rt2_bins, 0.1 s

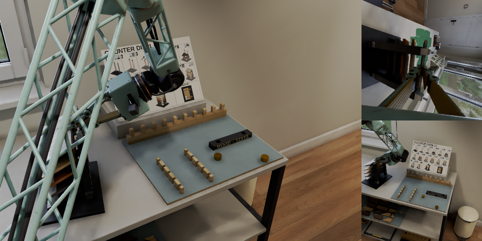R 583 -241 248, 20 88 -44, 10 42 90, 8. Base. Camera -311 -94 809, 73 -44 -53, -50 -86 2

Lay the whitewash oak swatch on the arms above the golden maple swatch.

0 128 128 127 128 128 128 255 128 128 128
